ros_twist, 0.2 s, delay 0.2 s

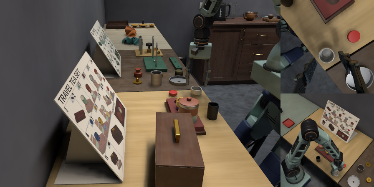R 304 -204 72, 1 0 -100, 94 -34 1, 72. Base. Camera 659 846 518, -7 -90 -43, -100 8 0

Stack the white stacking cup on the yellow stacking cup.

twist: {linear: {x: -0.004, y: 0.004, z: -0.069}, angular: {x: 0.00, y: 0.00, z: 0.00}}
gripper: {position: 0.072}
cmd_vel: {linear: {x: 0.000, y: 0.000}, angular: {z: 0.00}}
